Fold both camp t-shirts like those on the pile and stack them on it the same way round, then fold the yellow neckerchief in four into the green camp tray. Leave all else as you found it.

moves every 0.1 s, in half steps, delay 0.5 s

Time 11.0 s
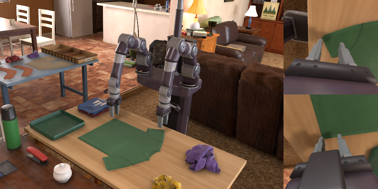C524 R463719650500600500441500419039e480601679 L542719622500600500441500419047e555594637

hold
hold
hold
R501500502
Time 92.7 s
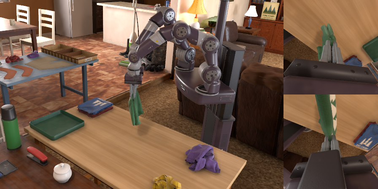C524 R495661638500600500400500501008e537556665 L495662601500600499400500500007e553565600

hold
hold
hold
hold
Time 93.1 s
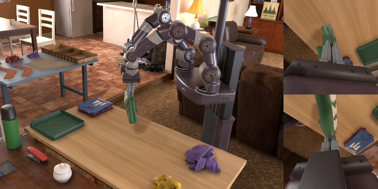C524 R484660642501600499402501480008e531559667 L491662606500600500402500480007e549566602

L502498500500498500500
L502498500
hold
hold
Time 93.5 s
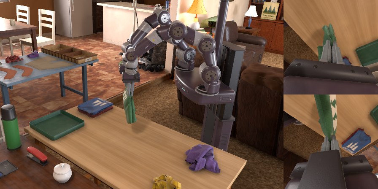C524 R484660642500600499402500479008e532559667 L491661606500600500402500479007e550566602

hold
hold
hold
hold
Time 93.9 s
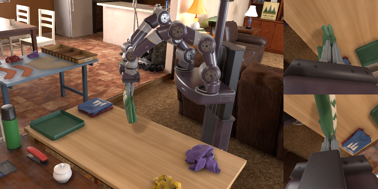C524 R484660642500600499402500480008e531559667 L491662606500600500402500479007e549566602

hold
hold
hold
hold
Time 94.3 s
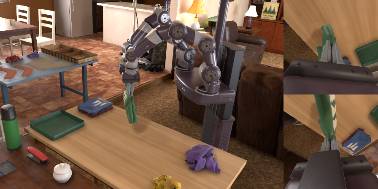C524 R484660642500600499402500480008e532559667 L491662606500600500402500479007e549566602

B500498501
B501493504
B502487508
B503480512
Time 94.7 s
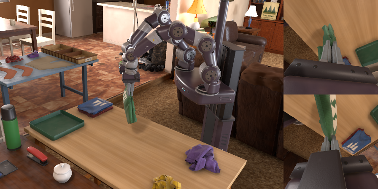C524 R484660642500600499402500480008e532559667 L491662606500600500402500479007e549566602

B504474515
B505468519
L501498504 B506463523
B507457526
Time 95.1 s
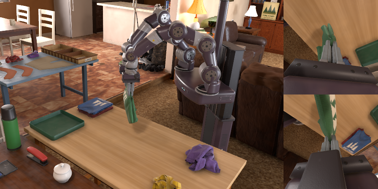C524 R484660642500600500402500479008e531559667 L491662606500600500402500478007e549566603

B508452529
B509448532
B509444534
B510440536
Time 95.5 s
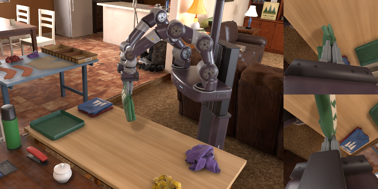C524 R480660648500600500403500475008e526559674 L489662612500600500404500474007e547566611

B511437538
B512434540
B512432541
B512430542
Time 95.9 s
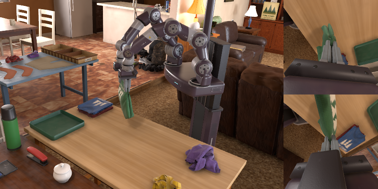C524 R473660656500600500406500466008e516559687 L485662621500600500406500465007e543566626

B513429543
B513429544
B513429543
B512429543
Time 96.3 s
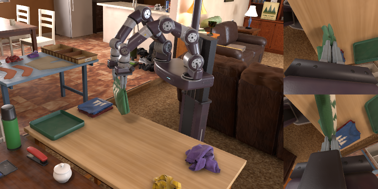C524 R460660668500600500411500454008e497559706 L477662635500600500412500453007e532566650

B512431542
B512433541
B512435539
B511437538
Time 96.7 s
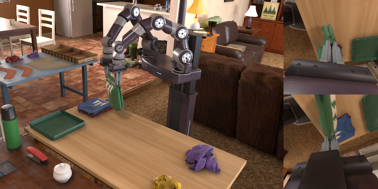C524 R448660677500600499417500444008e483559717 L468662647500600500418500443007e524566665

B510441536
B509445534
B509450531
B508454528
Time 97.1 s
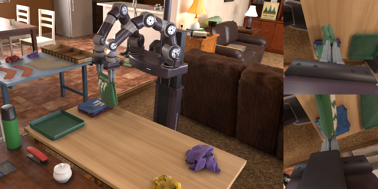C524 R433660686500600499425500434008e463559730 L457661658500600500426500433007e510566683

B506459524
B505464521
B505470518
B504476515
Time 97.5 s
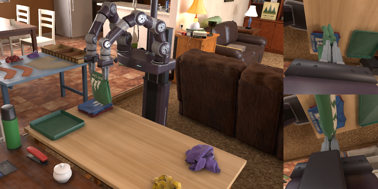C524 R418660692500600499434500425008e440559740 L446662667500600500434500425007e493566699

B503482511
B502489507
R504498499 B500495503
hold
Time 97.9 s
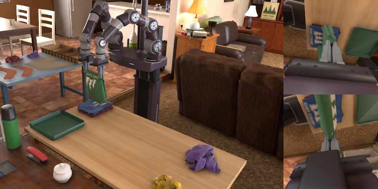C524 R410660694500600499439500421008e431559743 L439662671500600500439500420007e486566706

hold
hold
hold
hold
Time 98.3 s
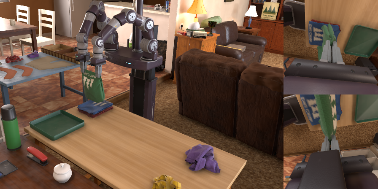C524 R405660695500600499442500419008e424559745 L435662673500600500442500418007e481566710

hold
hold
hold
hold
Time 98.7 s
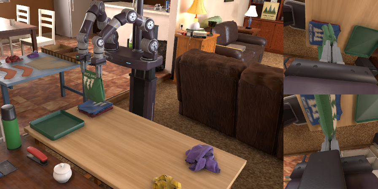C524 R406660695500600499442500419008e424559745 L436661673500600500442500418007e481566710

hold
hold
hold
hold
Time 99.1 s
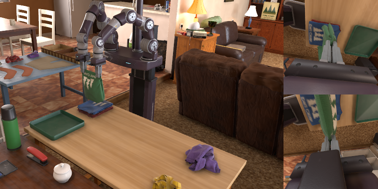C524 R405660695500600499442500419008e424559745 L435662673500600500442500418007e481566710

hold
hold
hold
hold
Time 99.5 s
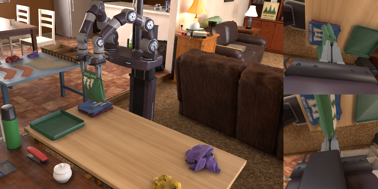C524 R405660695500600499442500419008e424559745 L435662673500600500442500418007e481566710

hold
hold
R479508476489500508500 L478508477489500508500
R459516451479500516500 L456516451478500517500
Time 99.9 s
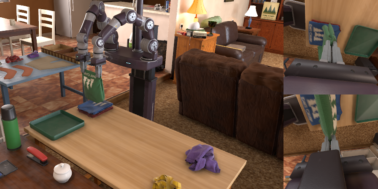C524 R406660695500600499442500419008e424559745 L435662673500600500442500418007e481566710

R451520444474500519500 L450520443474502519500
R454520445473500520500 L452522446474502519500
R460522450473500520500 L459522451473500520500
R464522455474500519500 L461522454473500520500
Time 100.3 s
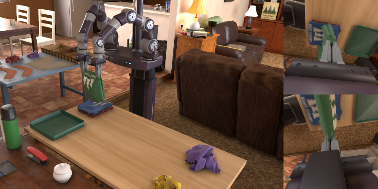C524 R405661694499600498442498419008e424560744 L435662673499600499442499418007e480567709

R468528457481500514500 L466528458479502516500
R470532457487500510500 L467534460488500511500
R472536463489500506500 L472536463492500509500
R478534471491500504500 L478534471492500506500
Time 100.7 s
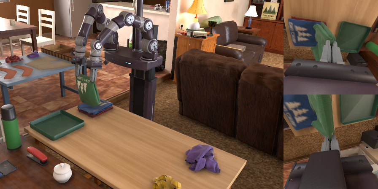C524 R396665683488598483443479421008e422563741 L425666662488598483443479421007e478570707

R492522489 L492522489
R506510508498500501500 L506510508498500501500
R520504527502500499500 L520504527500500500500
R530504540503500498500 L530506540503500498500
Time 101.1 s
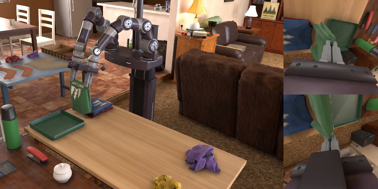C524 R388672673478593470446463425008e420570736 L418673652478593470446463425007e474577704

R535504546503500498500 L535504546505500496500
R536504548505500496500 L536506548505500496500
R536508548506500495500 L533508545505500496500
R533510545505500496500 L531508542505500496500
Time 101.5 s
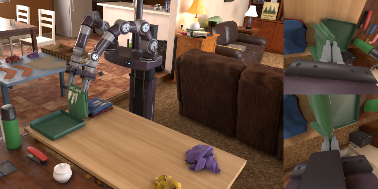C524 R386678671477592468446460426008e418574733 L416679649476592467446460426007e472581703

R531512542505500496500 L530510540505500496500
R533512540505500496500 L530512540505500496500
R531514542505500496500 L529514538505500496500
R531518542506500495500 L528516537505500496500
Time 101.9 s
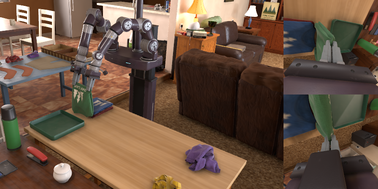C524 R392679679478593470445463425008e420570736 L422680658478593470445463425007e475578706

R530520540506498495500 L528518537505500496500
R528520537505498496500 L525520534505500496500
R526522535505500496500 L525522534505500496500
R525526536505500496500e505512496 L524524535503500498500
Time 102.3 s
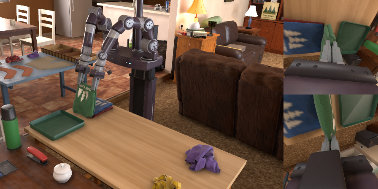C524 R399681688481594473444467424008e423568737 L429683667481594473444467424007e477576709

R524530535505500496500 L522528533505500496500
R524532532505500496500 L522532529505500496500
R523534530505500496500 L522534529505500496500
R522532529505500496500 L520534527
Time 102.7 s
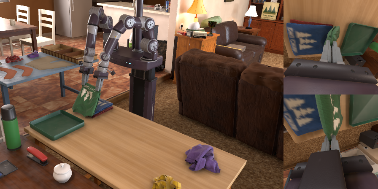C524 R405686696483596477444471422008e425569739 L434687674483596477443471423007e478576712

R512518519 L513520518502500499500
R504506509
hold
R501498502 L501500502
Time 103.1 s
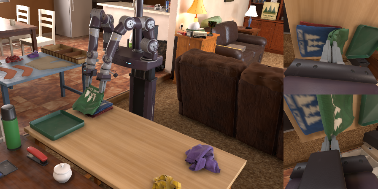C524 R409692703485597480443475421008e426572739 L439693681485597480443475422007e478578713

hold
hold
hold
hold
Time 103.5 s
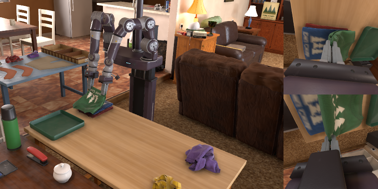C524 R412697706487597482443477421008e427576740 L442698685487597481442477422007e478581714

R508512511502500499500 L507510510502498499500
R514526519 L514524519504498499500
R517528522503500498500 L517528522504500499500
R517526522 L516526521503500498500
R516526521503500498500 L514526519503500498500
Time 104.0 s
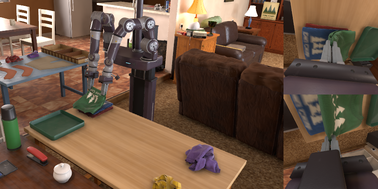C524 R412697706487597482443478421008e427576740 L442698685487597481442477422007e478581714

R513526520503500498500 L514526519503500498500
R513526520503502498500 L513526518503500498500
R513524518503502498500 L513524518505500496500
R513522518505500496500 L513524518505500496500
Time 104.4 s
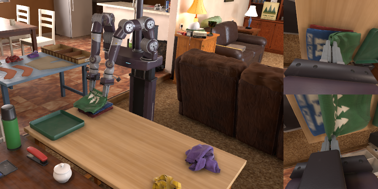C524 R415702710488598484442480421008e428580740 L444703688488598484443480421007e477584714

R513524518 L512524516504500499500
R512522516502500496500 L512522516504500499500
R512518516504500495500 L512520516505500496500
R512516516 L510516517
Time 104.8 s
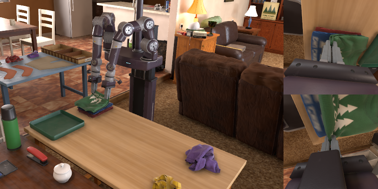C524 R417708714489598486441483421008e429585741 L447710692490599486442483420007e476588714

R510514517503500498500 L512514516503500498500
R510510517 L513510518503500498500
R512510516503500498500 L512510516
R508506511 L508506511
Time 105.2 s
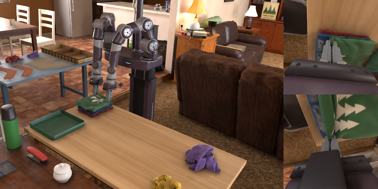C524 R420714717492599489441486420008e429590741 L449715695492599490442487420007e474591713

R504504509 L508504507
hold
hold
hold
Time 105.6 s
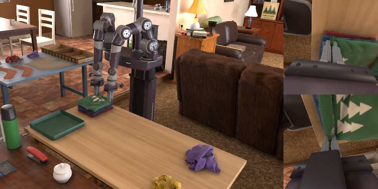C524 R422716719494599490441488420008e430592741 L451717698493599491442489420007e473593713

R503498508503498500500 L509500506503500498500
R504492509 L510496507
R503492508 L509496506
R501494504503500500508 L505494504500500497509
R501494502
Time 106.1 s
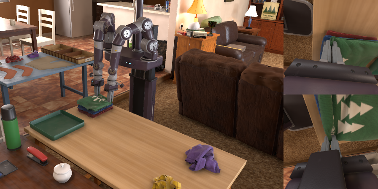C524 R422717720494599491441489420008e430592741 L451718699493599491442489420007e474594714

R501496502500500500510 L501498502502500499510
L501496502
R500496500500500500510 L500496500500500500510
hold
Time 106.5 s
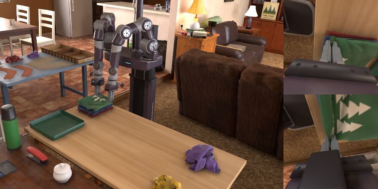C524 R423715721494599492441490420008e430591741 L453717699494600492441490420007e473592714

R501498502 L501498502
hold
hold
hold
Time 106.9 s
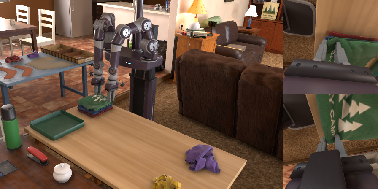C524 R423715721494600492441490420026e430590741 L453716699495600493441491420026e472592713

R504480505503500498503 L502480503503500498503
R506462508508500494506 L505462506506500495506
R505456506510500493500 L505456506508500494500
R504458505510500493500 L505458504508500494500
R498460504 L506458501506500495500e504462492
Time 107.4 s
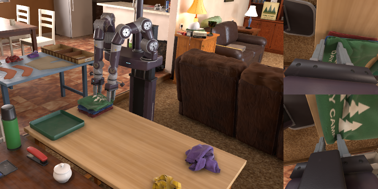C524 R423715721494600492441490419036e430590740 L453716699495600493441491419036e472592713

R496462505503500498500 L506460498
R499474506 L506472501
hold
R498500501
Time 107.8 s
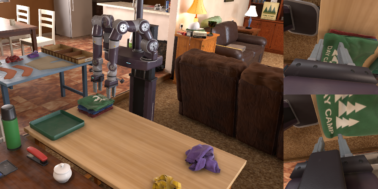C524 R423707722498600498441497419042e428583735 L453708700498600497441497419042e468584710

L500500500
R498500501498500501500
hold
hold
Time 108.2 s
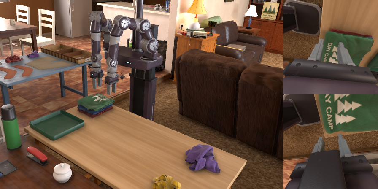C524 R423700722499600500441499419042e426575731 L454702700499600499441499419042e470577709

R501498502
hold
hold
R498498501
